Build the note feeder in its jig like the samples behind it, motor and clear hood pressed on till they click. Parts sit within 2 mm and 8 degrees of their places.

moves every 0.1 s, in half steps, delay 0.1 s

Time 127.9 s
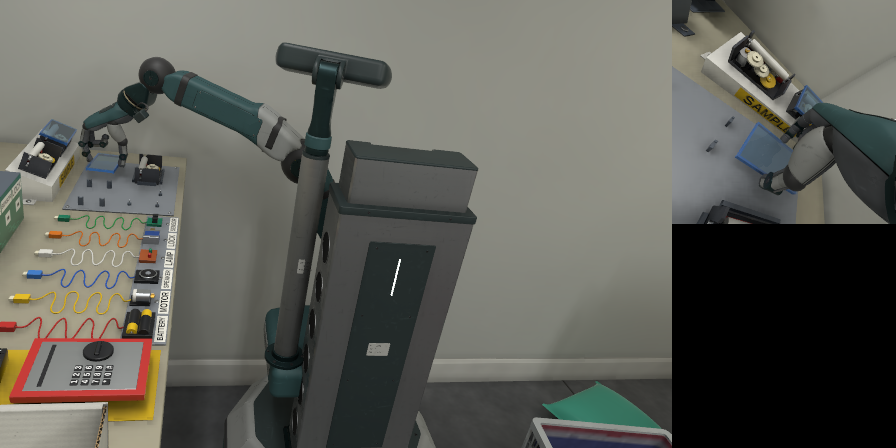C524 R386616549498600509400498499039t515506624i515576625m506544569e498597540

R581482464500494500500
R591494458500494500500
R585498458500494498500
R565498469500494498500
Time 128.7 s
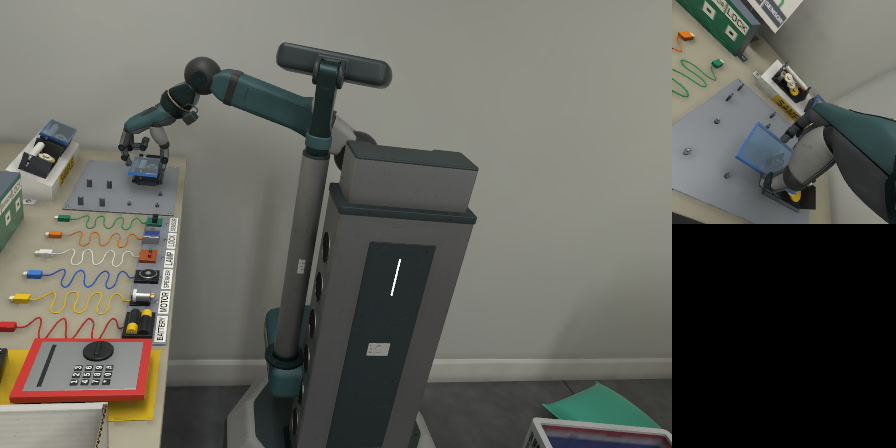C524 R412610538498600508400498492038t515506624i515576625m506544569e526587537

hold
B501500500
R500500500500500500500 B510500500
B525500500
B538500500
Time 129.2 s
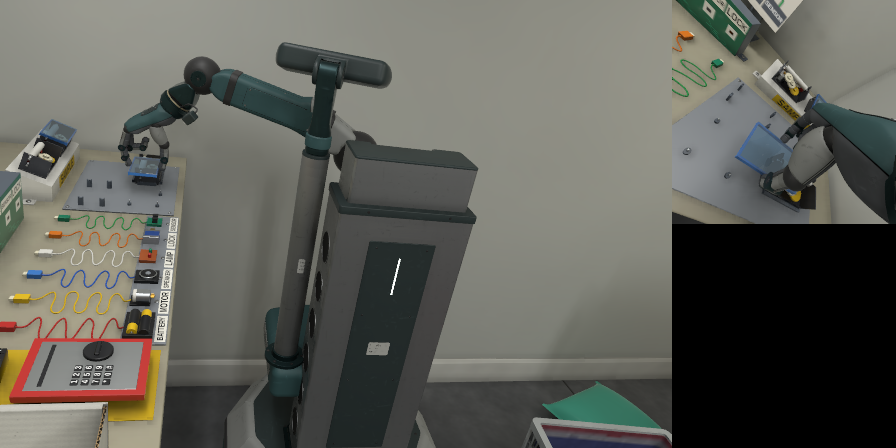C524 R412610539498600509400498492038t515506624i515576625m506544569e526587538

B541500500
B534500500
B519500500
hold
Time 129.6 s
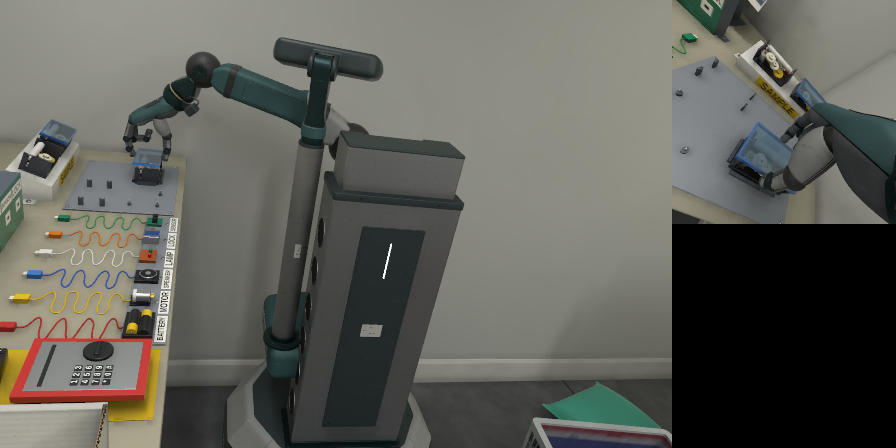C524 R409611555498600508400498492038t515506624i515576625m506544569e523587554

hold
hold
hold
hold
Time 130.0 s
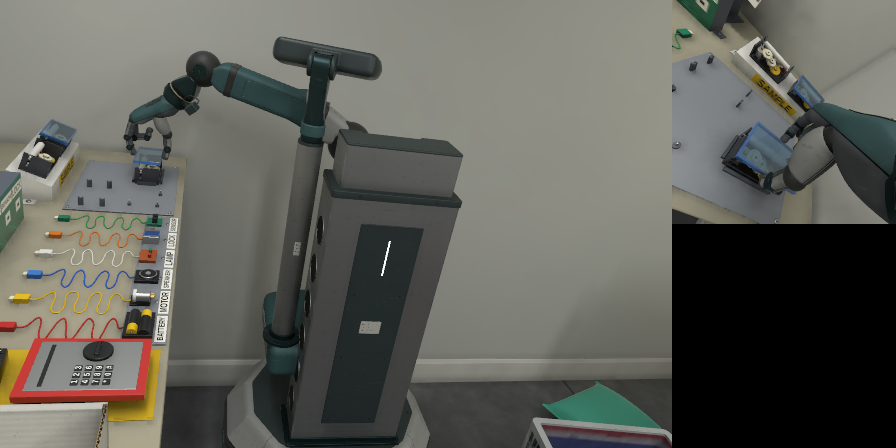C524 R409610556498600508400498492038t515506624i515576625m506544569e523587555

hold
hold
hold
R502502496500498498500
R502502492502496498500
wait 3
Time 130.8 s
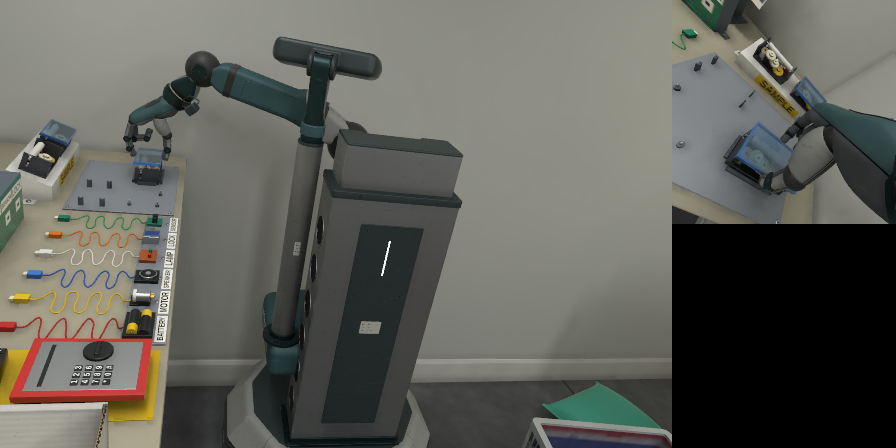C524 R409611555499600509400499490038t515506624i515576625m506544569e522587555

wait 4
R500506500
R500512500
R502514500
R502512500
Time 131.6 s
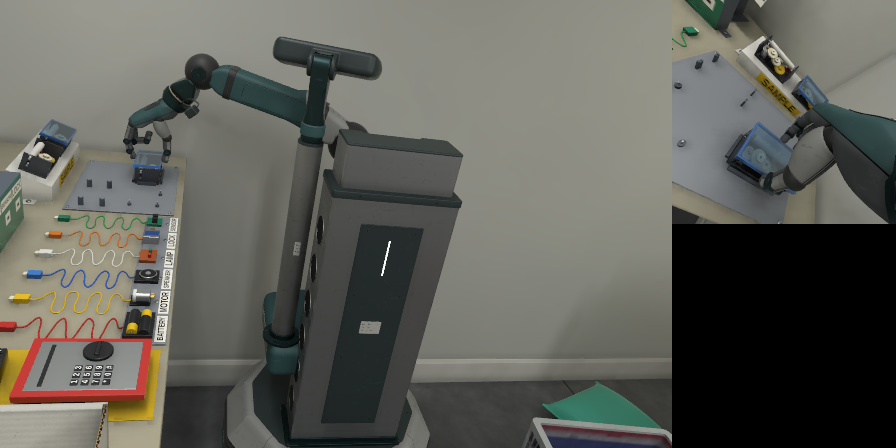C524 R409612555499600509400500490038t515506624i515576625m506544569e523587555

hold
R500502500
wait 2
Rt500502500i500498500
Rt501500500i500499500
Rt500498500i500502500
Rt500496500i500504500
Rt499490500i500516500m500500501
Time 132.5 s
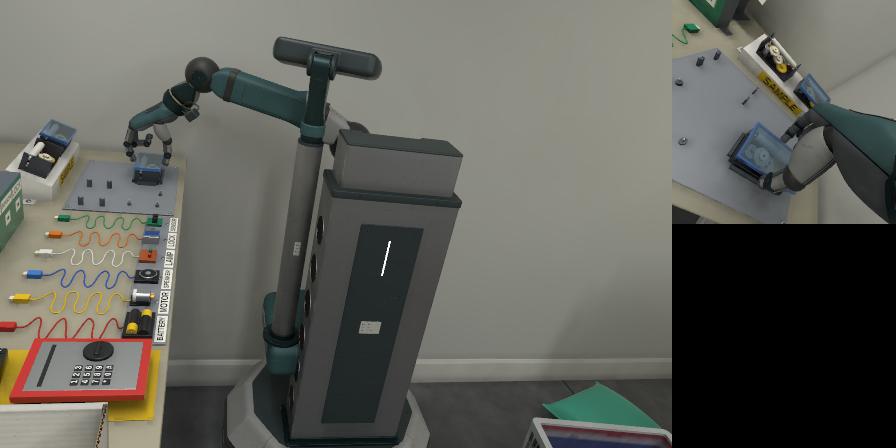C524 R409614555499600509400499490040t516505624i515577625m506544569e524586555

Rt500492500i500515500m500500503
Rt500499500m500500504
Rt500503500
Rm500500502
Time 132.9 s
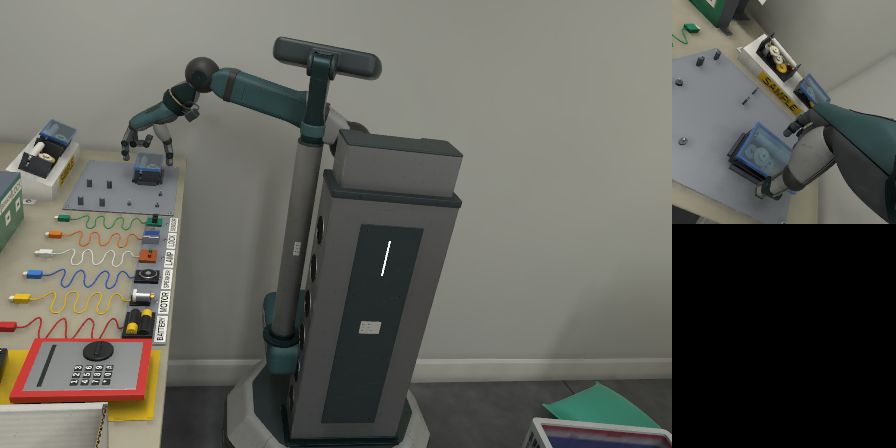C524 R409614555499600509400499490056t515497624i515592625m506544572e524586555

Rt500502500
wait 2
R500490500
R500482500498502500500
R506482502490514502500
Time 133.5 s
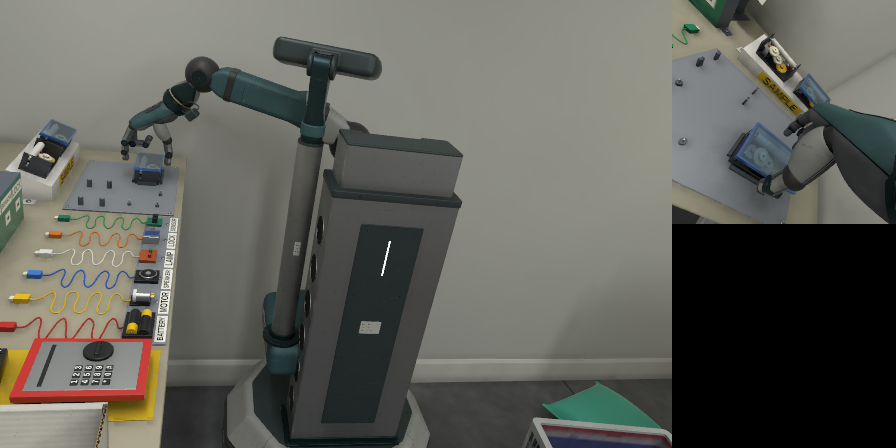C524 R409613555498600509400499490052t515501624i515593625m506544574e523587555

R510484504482526506500t500507500i500494500
R508490504486520506500t500513500i500488500
Rt500513500i500488500
Rt500512500i500488500
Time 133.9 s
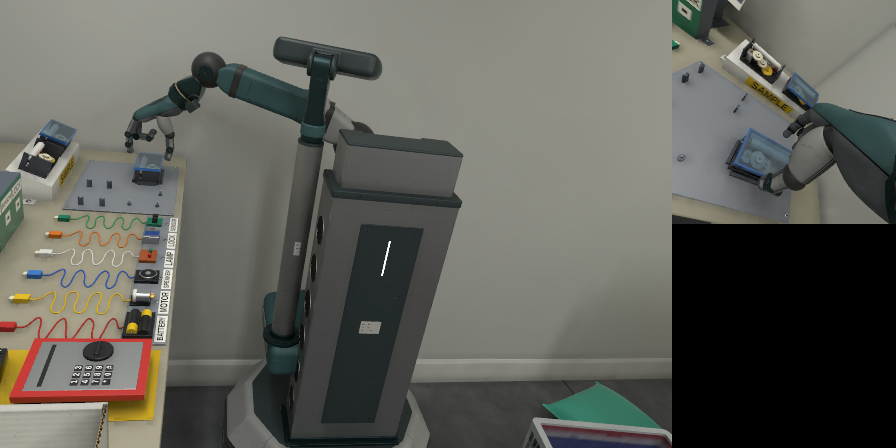C524 R410610555496600500400496503043t515507624i515586625m506544574e526586555

Rt500510500i500488500
Rt500508500i500495500
Rt500501500i500495500
Rt500502500
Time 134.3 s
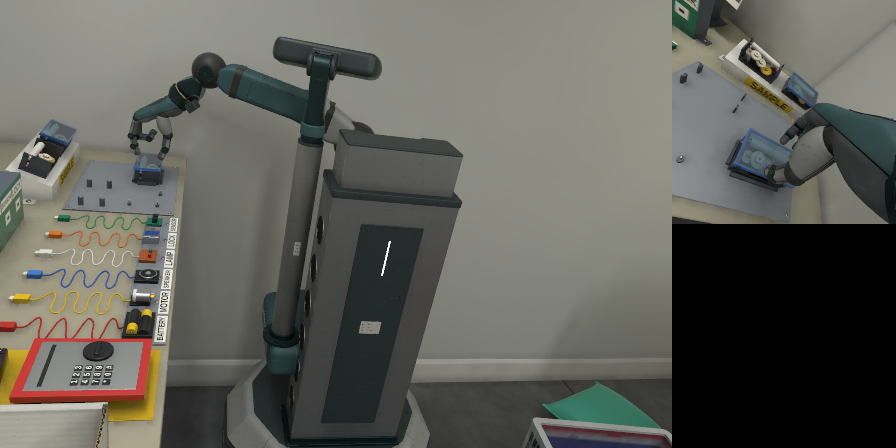C524 R410610555496600500400496504023t515520624i515573626m506544574e526586555

Ri500496499
Rt501511498i501488497m500500498
Rt500503499i500496499m500500501
Rt500499500i500503501m500500501
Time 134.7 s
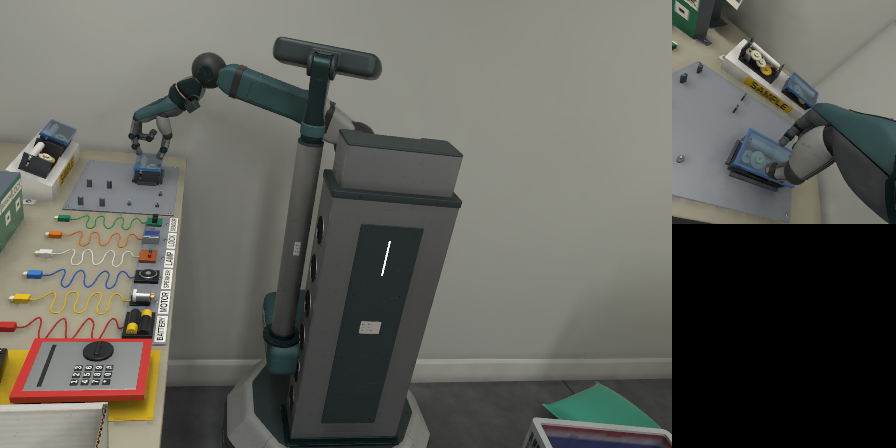C524 R410610555496600500400496504016t515524624i515567624m506544573e526586555

hold
hold
R500506500
R500512502
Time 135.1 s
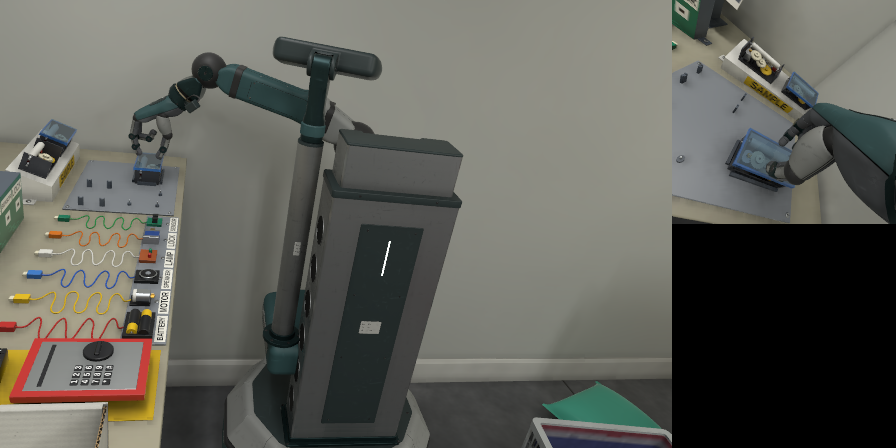C524 R410610555496600500400496504018t515524624i516569625m506544574e526586555

R500514502
R502516500
R500520500t500499501
R498524500
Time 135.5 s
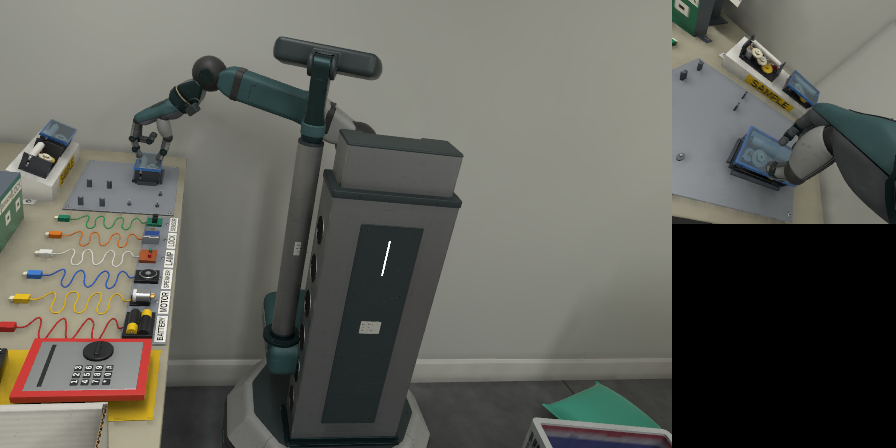C524 R410612555496600500400496504017t515524624i516570625m506544574e527586555

R498528500
R498532500t500497501
hold
Rt501494502
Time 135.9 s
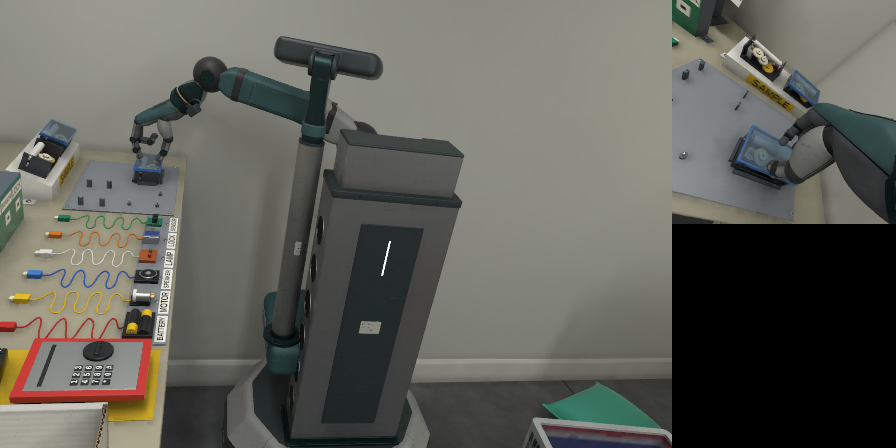C524 R411612555496600500400496504015t514527623i515570625m506544574e527586555

R494524502
R494516502t501493502
R496508502t501492502
R498500502
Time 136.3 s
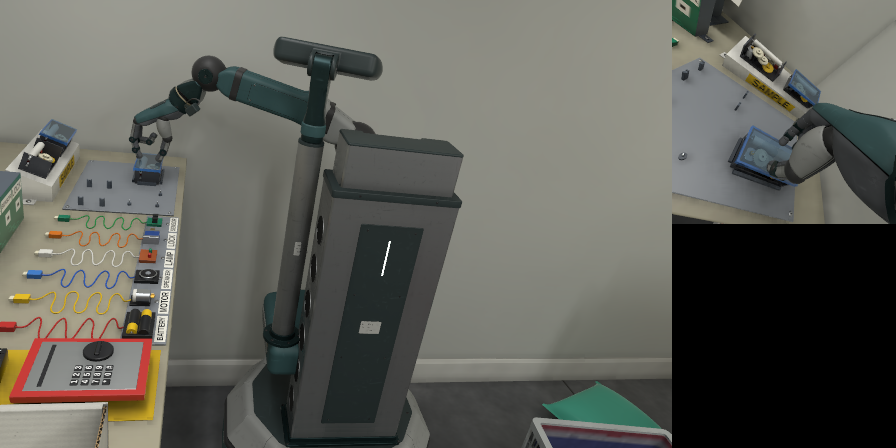C524 R411612555497600500400497504016t514525624i515570625m506544574e526586555

R500494502
R500488500t502495501
Rt501500500
R500496500t500503499
